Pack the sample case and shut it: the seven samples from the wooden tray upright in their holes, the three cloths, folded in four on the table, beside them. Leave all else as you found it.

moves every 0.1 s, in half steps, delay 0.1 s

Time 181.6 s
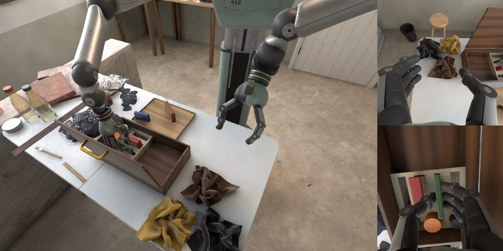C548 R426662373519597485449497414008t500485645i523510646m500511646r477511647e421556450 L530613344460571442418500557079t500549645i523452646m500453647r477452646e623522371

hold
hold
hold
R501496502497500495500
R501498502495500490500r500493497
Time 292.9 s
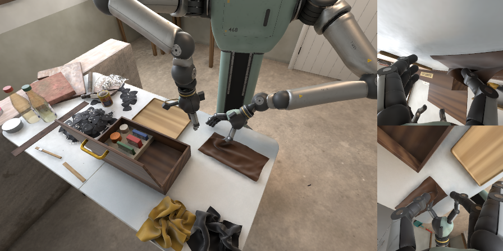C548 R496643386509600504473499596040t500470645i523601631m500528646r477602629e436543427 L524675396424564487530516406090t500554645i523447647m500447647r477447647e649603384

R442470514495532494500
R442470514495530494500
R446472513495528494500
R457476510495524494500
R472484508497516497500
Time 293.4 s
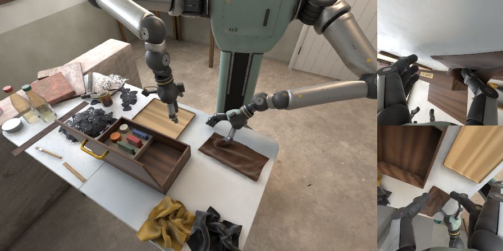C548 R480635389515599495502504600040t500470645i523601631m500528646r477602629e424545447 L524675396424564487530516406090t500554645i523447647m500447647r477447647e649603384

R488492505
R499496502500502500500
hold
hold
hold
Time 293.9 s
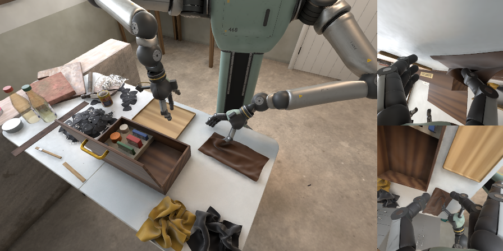C548 R476633390516598493509506599040t500470645i523601631m500528646r477602629e421546452 L524675396424564487530516406090t500554645i523447647m500447647r477447647e649603384

hold
hold
R504498501
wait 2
L502496499503496503500
L503494497508492507500
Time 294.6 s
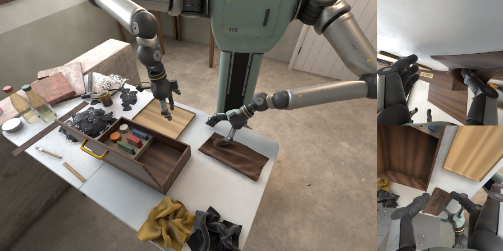C548 R476633390516598493509506599040t500470645i523601631m500528646r477602629e421546452 L524675396424564487530516406090t500554645i523447647m500447647r477447647e649603384

L502492494514488510500
L502490492517486513500
L502490492517486513500e514504508
L502490492517484513500e514506508
Re503494497 L502490492518484516500e515508513
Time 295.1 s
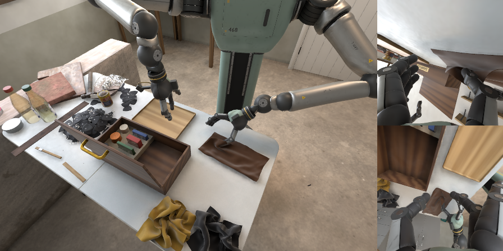C548 R477633390516598493509506599040t500470645i523601631m500528646r477602629e421546452 L524673394420558486539532414090t500554645i523447647m500447647r477447647e653605386

L502490492518484516500e514510515
L503490490519484514500
L505492491519486514500
L505492491517486513500
L505490491517484513500
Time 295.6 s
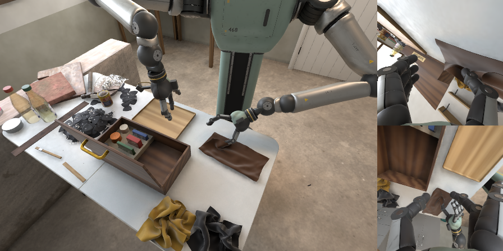C548 R476633390516598493509506599040t500470645i523601631m500528646r477602629e421546452 L524671391415549483545552427090t500554645i523447647m500447647r477447647e657607390

L503490490518484516500
L503492489518484516500
L505494489517484513500
L505492491517484513500
L505492491519484514500
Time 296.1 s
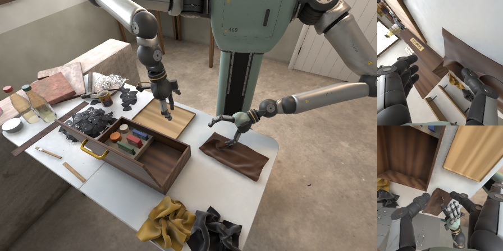C548 R476633390516598493509506599040t500470645i523601631m500528646r477602629e421546452 L525669388412541477547569445090t500554645i523447647m500447647r477447647e659611394

L505492491519486514500
L505492491516486515500
L505494491518484516500
L507494492519484514500
L507494492517484513500
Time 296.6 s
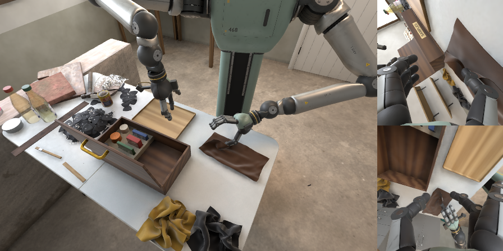C548 R476633390516598493509506599040t500470645i523601631m500528646r477602629e421546452 L526667385410534471543583465090t500554645i523447647m500447647r477447647e661614399

L507494490517484513500
L507496490519484514500
L507498490519484514500
L507496490516484515500e498512508
L507496492516484515500
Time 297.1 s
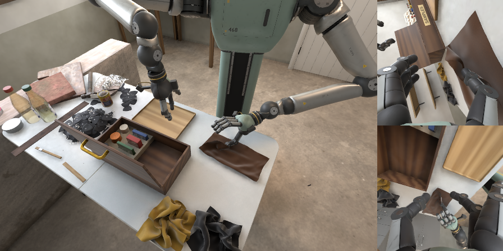C548 R477633390516598493509506599040t500470645i523601631m500528646r477602629e421546452 L528666382412528462535592486090t500554645i523447647m500447647r477447647e662618403

L507496492519484514500
L507498492519484514500
L507498492517486513500
L506498494515488513500
L504498493514488510500
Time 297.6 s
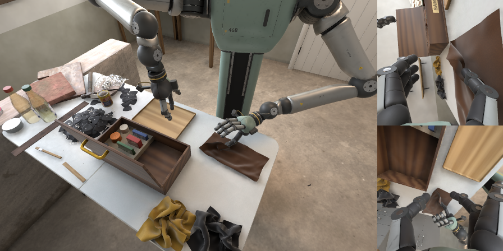C548 R477633390516598493509506599040t500470645i523601631m500528646r477602629e421546452 L529666379414523454523597506090t500554645i523447647m500447647r477447647e662621406

L498500493506492506500
L494500494
L488498490500500500500
L485498489
L486498492
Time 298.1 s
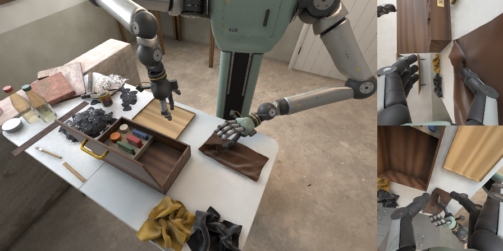C548 R476633390516598493509506599040t500470645i523601631m500528646r477602629e421546452 L527666376416522451519597511090t500554645i523447647m500447647r477447647e660624407

L491500495
L496500499
hold
hold
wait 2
Rt500501500i500502498 L506496508
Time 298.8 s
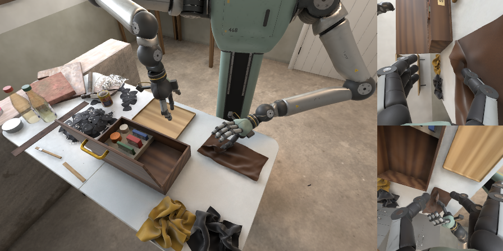C548 R476633390516598493509506599040t500470645i523601631m500528646r477602629e421546452 L526666375416522451519597511090t500554645i523447647m500447647r477447647e658624406

Rt500504499i500501499m500495499r500499501 L512496514
Rt500502500i500502498m500499500r500501500 L518496522
R504498501t500502500i500502498m500497500 L522494525498500499500
R511502499502498501500t500506499i500501499m500492498r500497503 L519494527492506498500
R518504495503496503500t500501500i500502498m500498500r500499500 L515496527485510493500
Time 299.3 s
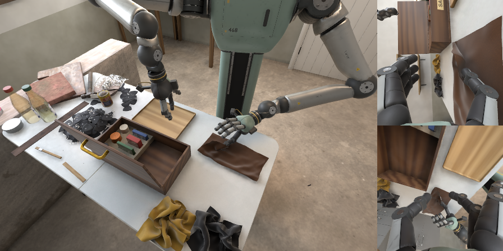C548 R477633390516598493509505599035t500472645i523600632m500525646r477602629e421546452 L529665380415522452520597510090t500554645i523447647m500447647r477447647e661624408

R528508490505494504500i500504496m500502500r500501499 L511498526480514490500e511484493
R536510486505492504500i500504496m500504501r500503497 L511500526478516489500
R540510485505492504500 L511500526476516489500
R539508487505492504500 L510500528478514489500
R539510489505490504500 L508500528478514491500
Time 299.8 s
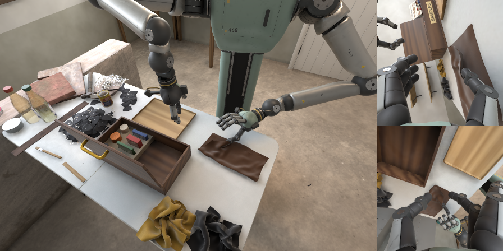C548 R485636386513599499503501600033t500474645i523600632m500525646r477600631e427544441 L532665387411522459529595488090t500554645i523447647m500447647r477447647e665620407

R535510488505490504500 L510500524478516489500
R535512488507492504500 L510502524478516489500
R537514488507492504500e540494450 L508502523478516489500
R537514488505492504500e541492454 L508502521478514489500
R535516488505492504500e539500455 L506502521478514489500
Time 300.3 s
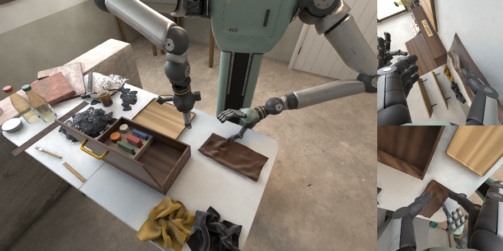C548 R495639383509599506494495600034t500474645i523600632m500525646r477600631e437543427 L534665393408524468535587465090t500554645i523447647m500447647r477447647e668617407

R533518489505490504500 L504504520478516489500
R532522491505490504500 L506504516478516489500
R528524490505492504500 L506506514478514489500
R528526490505492504500 L504506514480514490500
R526528491505492504500 L501504511483512493500
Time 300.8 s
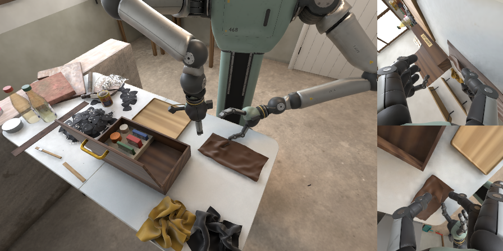C548 R503645379504599512486489598034t500474645i523600632m500525646r477600631e447544416 L536667398407527475537574443090t500554645i523447647m500447647r477447647e670613406

R525530493505492504500 L500502508487510494500
R523530494505490504500
R523532494505490504500
R521532494505492504500
R521530494505492504500
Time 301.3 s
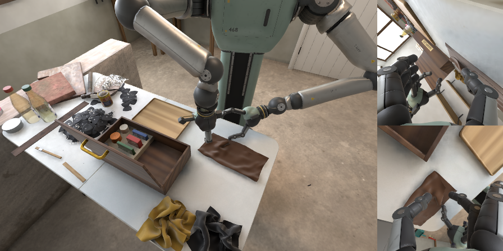C548 R510654377500598518479483596034t500474645i523600632m500525646r477600631e458548407 L536668399407529479536568436090t500554645i523447647m500447647r477447647e670612405

R516524494505494504500
R511516497504496501500
R506508500
R501502502
hold
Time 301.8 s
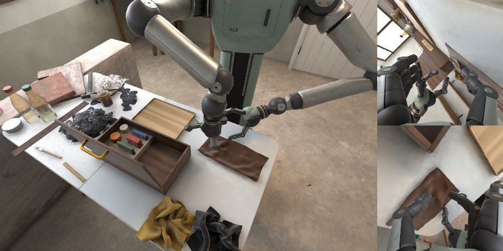C548 R513659376497598521475479594034t500474645i523600632m500525646r477600631e466552403 L536668399407529479536568436090t500554645i523447647m500447647r477447647e670612405

hold
hold
hold
R498498501
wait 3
R501502504496494499500
R502508509492486498500
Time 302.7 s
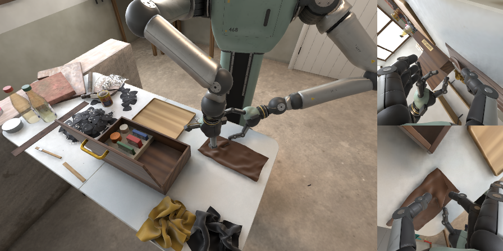C548 R513659376497598521475479594034t500474645i523600632m500525646r477600631e466552403 L536668399407529479536568436090t500554645i523447647m500447647r477447647e670612405

R505512512490480497500
R506514514489478495500
R506516514487476494500
R506516514485474493500e485500508
R508516515485474493500e485500508
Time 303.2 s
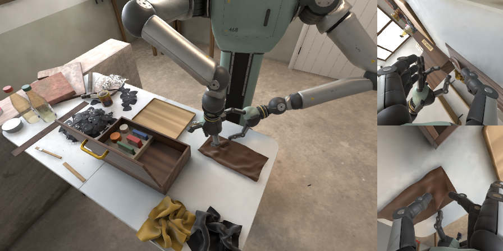C548 R514663378498599511455490589034t500474645i523600632m500525646r477600631e463553404 L536668399407529479536568436090t500554645i523447647m500447647r477447647e670612405

R506516514487476494500e488502507
R506516516487476494500
R506516514487476494500
R505514512491480495500
R503508509493486496500
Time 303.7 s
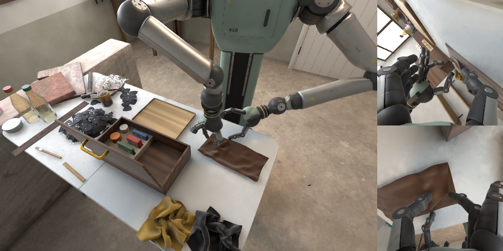C548 R516668382503600499436502577034t500474645i523600632m500525646r477600631e459553406 L536668399407529479536568436090t500554645i523447647m500447647r477447647e670612405

R502504507494492498500
hold
R499498502500500500500
hold
hold
R501502498500498500500
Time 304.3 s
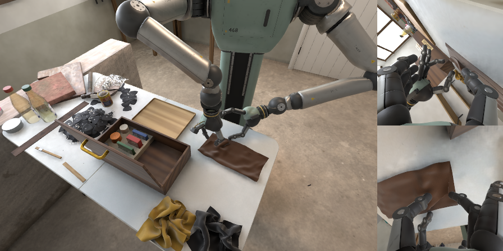C548 R517669382504600497432505573034t500474645i523600632m500525646r477600631e457554407 L536668399407529479536568436090t500554645i523447647m500447647r477447647e670612405

R500504494502494501500
R501506490501492502500
R502506488501490502500
R501506490503490503500
R501508490503490503500
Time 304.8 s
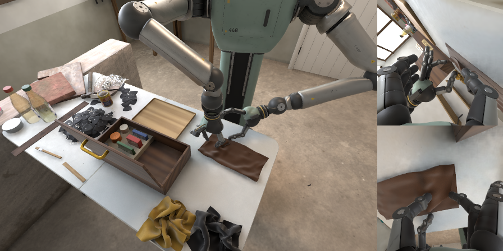C548 R517670380503600498428504569034t500474645i523600632m500525646r477600631e460555405 L536668399407529479536568436090t500554645i523447647m500447647r477447647e670612405

R503510490501488502500
R502512492501488502500
R499514496501490502500
R498514499501490502500
R500510500501492502500
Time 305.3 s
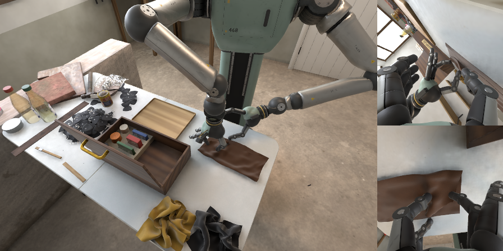C548 R517674377500600501421500562034t500474645i523600632m500525646r477600631e464556403 L536668399407529479536568436090t500554645i523447647m500447647r477447647e670612405

R501508502501494502500
R499506502
R499506502500498500500
hold
hold
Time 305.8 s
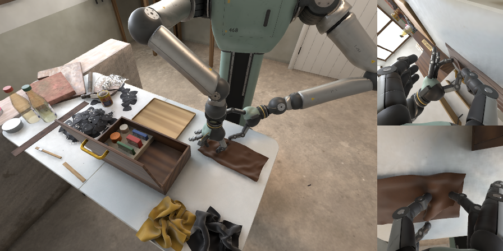C548 R518676377499600502418498558034t500474645i523600632m500525646r477600631e466558402 L536668399407529479536568436090t500554645i523447647m500447647r477447647e670612405

Rt500499500
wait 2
R499502502
R499504502
hold
L499500502
Rt500499501
R497504503m500500501
Rt500500501i500503497m500499501r500503498
Rt500504500m500496500
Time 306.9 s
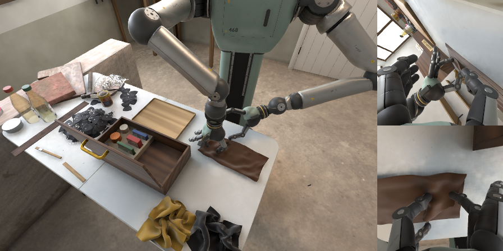C548 R518676377499600501418498557034t500473645i523600632m500525646r477600631e466558402 L536668399407529479536568436090t500554645i523447647m500447647r477447647e670612405

Rt500505500m500495500
hold
Rt500505500m500496500
Rt500505500m500496500
Rm500496500
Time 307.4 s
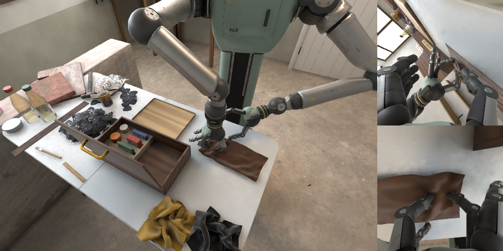C548 R518676377499600501418499557024t500478645i523599632m500520646r477602629e466558402 L536668399407529479536568436090t500554645i523447647m500447647r477447647e670612405

Rt500501500
Rt500505498i500502499m500492497r500496503
Rt500509497i500498502m500486495r500494505
Rt500510497i500495504m500486495r500494505
Ri500494505r500494505
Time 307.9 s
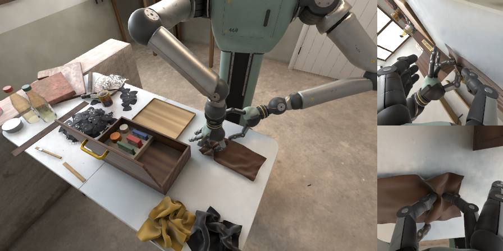C548 R518677377499600501418498557006t500485643i523599633m500509643r477599632e466558402 L536668399407529479536568436090t500554645i523447647m500447647r477447647e670612405

R499500502t500505499i500493505m500495499r500494505
Rt500503500i500494504m500499500r500493505
Rt500501501m500501502r500493504
Rt500500501i500497502m500503502r500494504
Rt500499501m500503502r500496502
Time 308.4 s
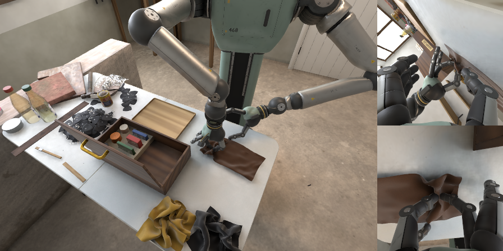C548 R518677377499600501418498557001t500488643i523590639m500507644r477589639e466558402 L536668399407529479536568436090t500554645i523447647m500447647r477447647e670612405

Ri500501499r500501500
Rt500498501i500503497m500502501r500504497
Ri500505496m500503501r500507496
Rt500500501i500506496m500499500r500507495
Rt500504499i500502499m500494498r500502498
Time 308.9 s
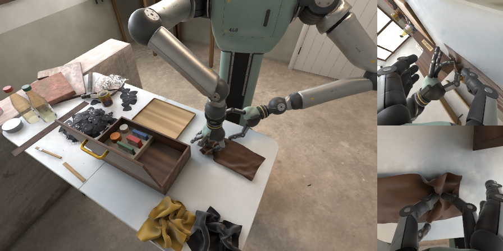C548 R518677377499600501418498557004t500488643i523592637m500510645r477593637e466558402 L536668399407529479536568436090t500554645i523447647m500447647r477447647e670612405

Rt500507498i500495503m500488495r500500499
Rt500507497m500489495r500499501
Ri500493504m500489495r500501500
Rt500507497i500493504r500499500
Ri500493504
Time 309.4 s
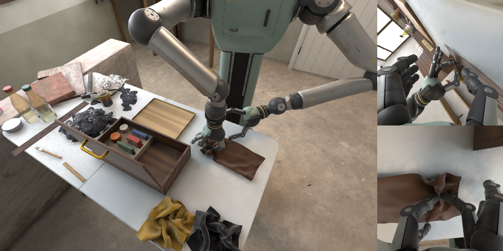C548 R518677377499600501418498557000t500489643i523587640m500507644r477590639e466558402 L536668399407529479536568436090t500554645i523447647m500447647r477447647e670612405

Ri500493503r500497502
Ri500494503r500494504
hold
Rr500497502
R499500504
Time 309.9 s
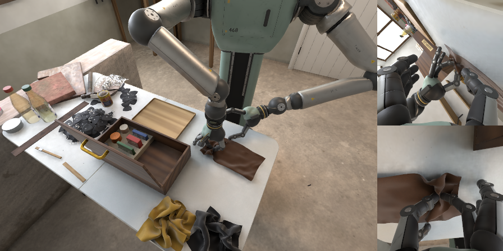C548 R518677377499600501418498557000t500489643i523579644m500507644r477584643e466558402 L536668399407529479536568436090t500554645i523447647m500447647r477447647e670612405

R499494502r500501499
R498486501r500501499
R498478499501500502500
R498474499503500503500r500498501
R498472499508500507500i500499500
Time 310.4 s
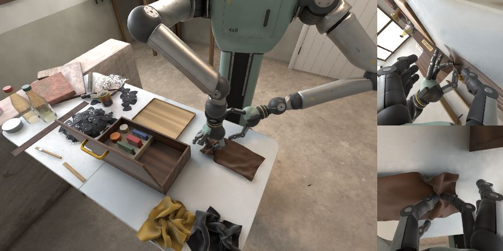C548 R517674377498600502418497557000t500489643i523578645m500507644r477585642e466556402 L536668399407529479536568436090t500554645i523447647m500447647r477447647e670612405

R498470499513500512500
R501472498514500515500r500498501
R499472498511500512500
R496470499510500509500
R496472501506500506500t500507498r500499500
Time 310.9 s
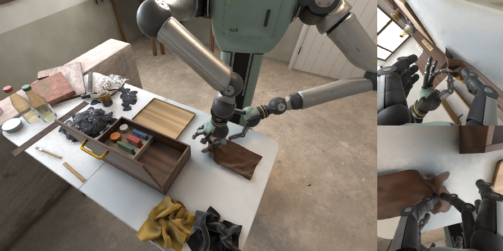C548 R517666376488598513419483556000t500490643i523577645m500507644r477582644e474552400 L536668399407529479536568436090t500554645i523447647m500447647r477447647e670612405

R498472501503500503500
R496472501r500498501
R496472501r500497501
R496474501t500507497m500488495
R498480501
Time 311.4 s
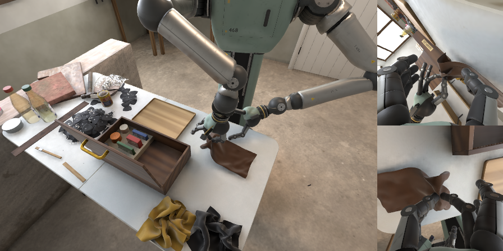C548 R516659376486598515420480556000t500490643i523577645m500508645r477579645e475547400 L536668399407529479536568436090t500554645i523447647m500447647r477447647e670612405

R498486501
Rt500508497
hold
hold
hold
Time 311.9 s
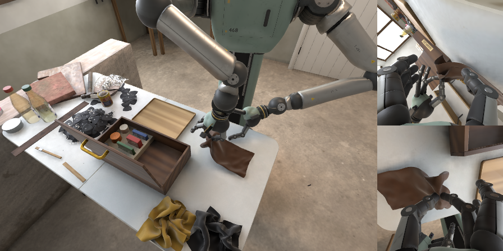C548 R516657376486598515420480556000t500490644i523577645m500508645r477578645e475545401 L536668399407529479536568436090t500554645i523447647m500447647r477447647e670612405

Rm500487494
hold
L499498502498500499500t500495500i500501500m500501500r500501500
R499494502 L499496504494498498500t500492500i500505500m500505500r500505500
R499488502 L500492508493496496500t500489500i500508500m500508500r500508500e497500497
R500484500498502499500 L499488510489492495500t500490500i500510500m500511500r500510500
R498482499 L499486510485490493500i500511500m500511500r500511500
R499480498 L498488512485490493500i500512500m500512500r500512500
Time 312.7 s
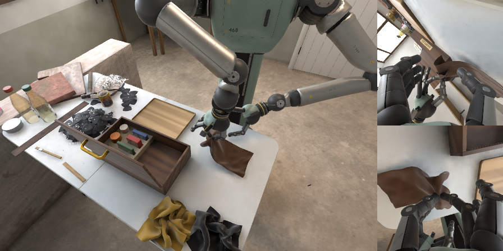C548 R516654375486598515420480557000t500490644i523577645m500508645r477578645e475544401 L536666400409530473540562433070t500544645i523455647m500456647r477455647e670613405

R499478498499502498500 L499486510485490493500t500496500i500510500m500505500r500510500
R501480498e498484506 L501486511483490493500i500505500m500505500r500505500
R498480499498502499500 L498486512483490493500t500496500i500503500m500504500r500503500
R500478500498502499500 L498486512485490493500t500495500
R499478498 L499486510485490493500t500495500
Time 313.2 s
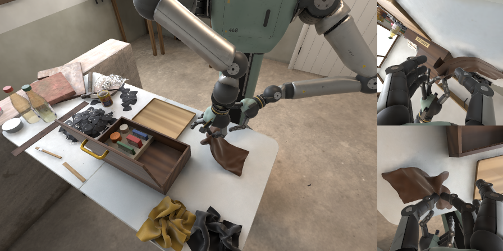C548 R516649375487598514421481558000t500490644i523577645m500508645r477578645e474540403 L536663402414531461550549429056t500539645i523466647m500465647r477466647e668619409

R499480498498502499500 L498486512483490493500t500498500i500502500r500502500
R499480498 L497486510483490493500t500494499i500504499m500504499r500504499
R500480500498502499500 L497486510485490493500t500499500i500501500m500501500r500501500
R500480500 L497486510485490493500t500499500i500499500r500499500
R498480499501502498500 L497486510483490493500m500498500
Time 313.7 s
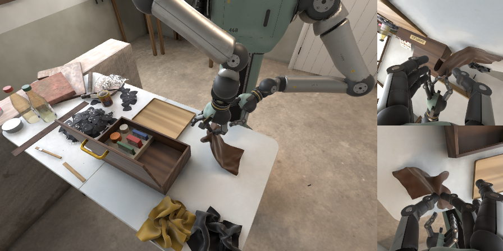C548 R516644373488598512422483560000t500490644i523577645m500508645r477578645e473537404 L536659404420531449559535428048t500534645i523468647m500468647r477468647e663627414

R499480498499502498500 L495484509483490493500i500499500m500499500r500499500
R499480498498502499500 L495486509485490493500
R500480500498502499500 L496486507485490493500
R501480498 L496486507483490493500
R499480498498502499500 L494486506483490493500
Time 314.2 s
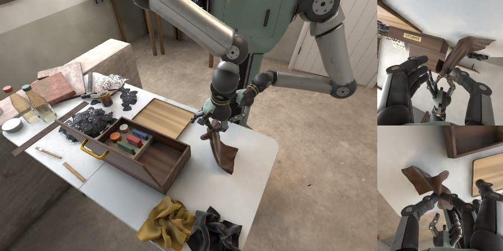C548 R516639373489599512423484562000t500490644i523577645m500508645r477578645e471535406 L535655406426528438567521429050t500535645i523467647m500467647r477467647e656636422

R499478498 L494486506485490493500e476530551
R500478500498502499500 L494486506485490493500e483530564
R500480500 L496486507483490493500e482526566
R500480500500502500500 L496486507483490493500e481522561
R501484498 L496488507489492495500e485516550
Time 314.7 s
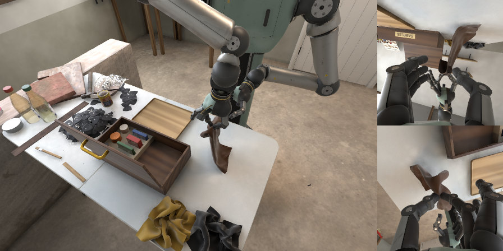C548 R516633372490599511424485563000t500490644i523577645m500508645r477578645e471532407 L533651407434523428574506433050t500535645i523467647m500467647r477467647e650644436

R501488498 L496492505493494496500e489512536
R500494500498500499500
hold
R499498502 L499498502498500499500
hold
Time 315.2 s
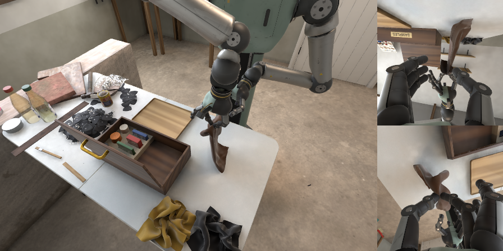C548 R516632371490599510424486563000t500490644i523577645m500508645r477578645e471530408 L533650407437521425577501436050t500535645i523467647m500467647r477467647e648647445

hold
hold
L497498497t500499500i500501500m500501500r500501500e499500502
L490498491t500496500i500504500m500504500r500504500e498502506
L486498485t500495500i500505500m500505500r500505500e495504509
L483498480t500495500i500505500m500505500r500505500e491504502
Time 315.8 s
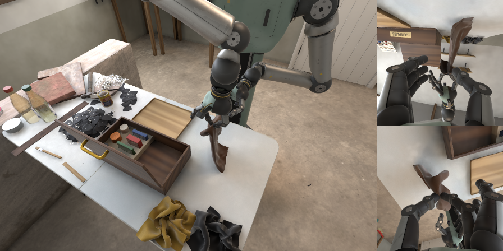C548 R516631371490599510424486563000t500490644i523577645m500508645r477578645e471530408 L532650406437521425577500436048t500534645i523468647m500468647r477468647e647647445

L482498478t500495500i500505500m500505500r500505500
L482498478t500498500i500501500m500501500r500501500
L486500483t500493498i500504499m500504499r500504499
L491498489t500498500i500501500m500501500r500501500
L495498494t500495499i500503500m500503500r500503500
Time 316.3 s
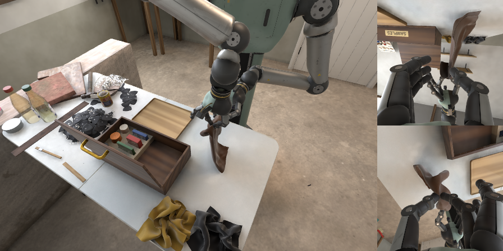C548 R516632371490599510424486563000t500490644i523577645m500508645r477578645e471530408 L527650400437521425577500436037t500528645i523474647m500474646r477474647e644648444

Lt500500501i500500501m500500501r500500501
hold
Li500499500m500499500
L499498502t500501500
L495498503499496502500
L489498503499488502500
